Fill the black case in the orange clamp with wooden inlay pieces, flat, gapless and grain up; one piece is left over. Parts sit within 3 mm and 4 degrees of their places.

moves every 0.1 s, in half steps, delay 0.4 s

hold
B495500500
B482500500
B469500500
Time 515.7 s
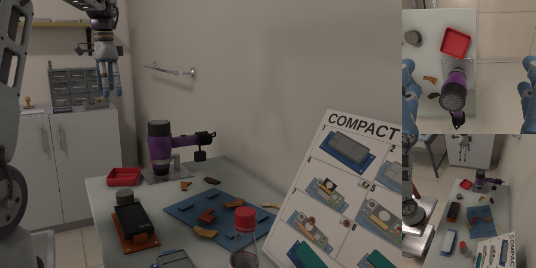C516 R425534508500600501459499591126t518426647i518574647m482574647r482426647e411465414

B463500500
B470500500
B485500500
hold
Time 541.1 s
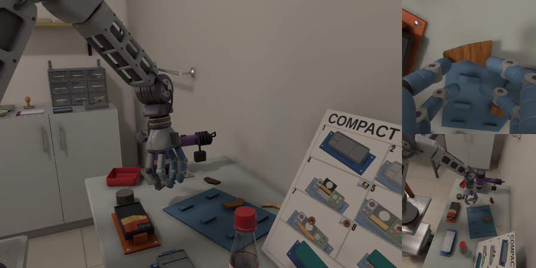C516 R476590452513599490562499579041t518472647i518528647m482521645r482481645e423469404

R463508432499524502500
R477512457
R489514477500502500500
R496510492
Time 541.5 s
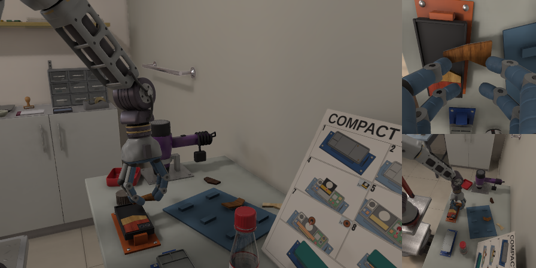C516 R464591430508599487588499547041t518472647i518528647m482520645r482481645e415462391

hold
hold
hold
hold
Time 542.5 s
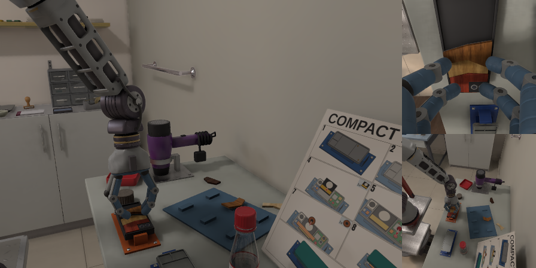C516 R459594421507599486591500541041t518472647i518528647m482520645r482481645e413460386

R503504500
R503502500
R502502501
hold
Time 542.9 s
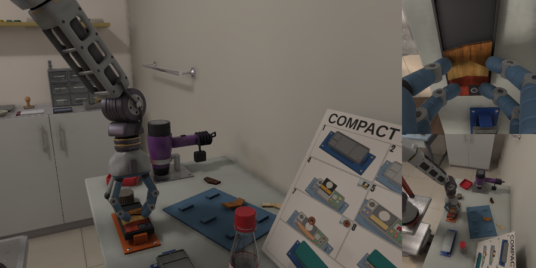C516 R459595421506599487591500541041t518472647i518528647m482520645r482481645e414460387

R500502500
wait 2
Rt500505499i500494499m500501500r500499500
Rt500501499i500499499m500506501r500494501
Rt500497500i500504500m500511501r500488501
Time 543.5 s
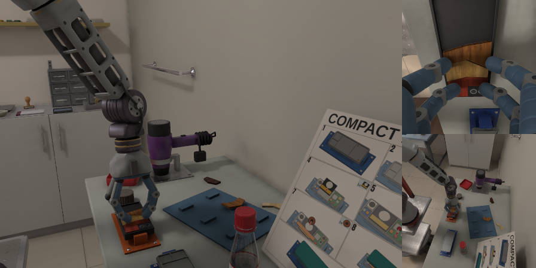C516 R460596421506599487591500541041t518471647i518528647m482521645r482481645e414461387

Rt500495500i500505500m500512501r500487501
Rt500495500i500506501m500508501
Ri500506500
Rt500499500i500505501
hold
R500496500i500500501
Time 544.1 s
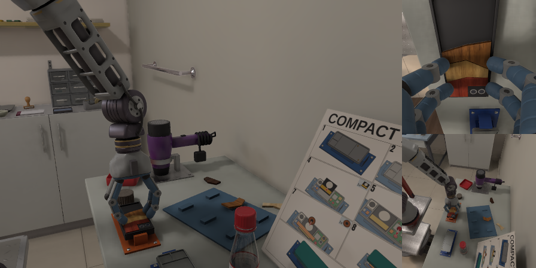C516 R460596421506599487591500541046t518468647i518530646m482531646r482469646e414461387

R500488500i500499500
R506482502t500502500i500496500m500499500r500502500
R515478503t500504500i500494499m500494499r500505500
R539482511500492500500t500501500i500498500m500499500r500501500
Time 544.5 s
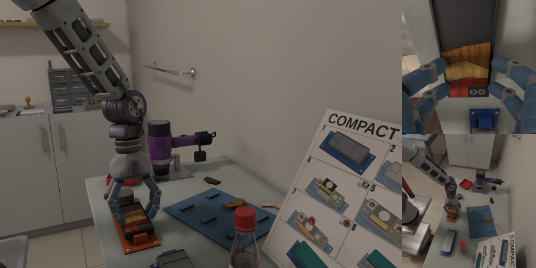C516 R460596421506599487591500541053t518466647i518535647m482533647r482467646e414461387

R575486519500478500500
R599494526500456500500i500501500r500499500
R604498530500434500500
R600500532498422499500
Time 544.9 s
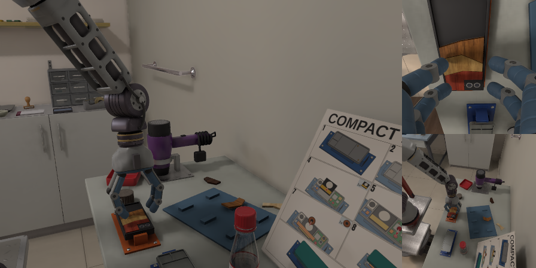C516 R462592422506599487591500541046t518469647i518531647m482530646r482469647e413460386

R599500533500418497500t500501500
R599500533501416498500
R597500532501416498500
R594502533501416498500
